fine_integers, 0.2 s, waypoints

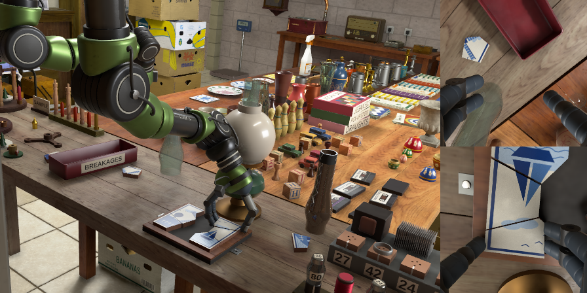R 433 -146 813, 0 0 -100, -57 82 0, 61, tips 0 -39 145, 12 39 147, -12 39 147. L 412 341 953, 0 0 -100, 46 89 0, 66, tips 0 42 145, 12 -41 147, -12 -41 147. Base. Camera -172 -964 1380, 53 78 -34, 84 -53 9
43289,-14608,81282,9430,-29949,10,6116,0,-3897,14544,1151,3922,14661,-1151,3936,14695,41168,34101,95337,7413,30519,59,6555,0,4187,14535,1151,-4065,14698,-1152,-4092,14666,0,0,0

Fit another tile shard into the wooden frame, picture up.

43367,-14626,81260,9423,-29957,19,6415,0,-4097,14544,1151,4122,14661,-1152,4136,14695,41215,34114,95312,7413,30520,43,6613,0,4210,14536,1151,-4097,14700,-1151,-4151,14665,-3,-1,0
